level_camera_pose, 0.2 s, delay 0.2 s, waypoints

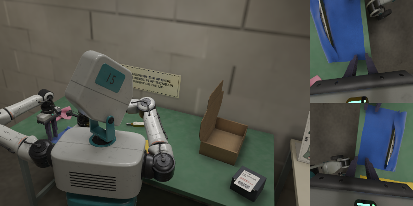R -353 870 1099, -19 98 8, 40 0 92, 29. L -533 872 1187, 0 100 0, -40 0 -92, 29. Camera 901, 2 47 88, 100 -5 0
R412718525481598508540500592029 L367718547500600500460500408029

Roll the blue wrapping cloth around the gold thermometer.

R412721525481598510540499592029 L367721546501600501460501408029
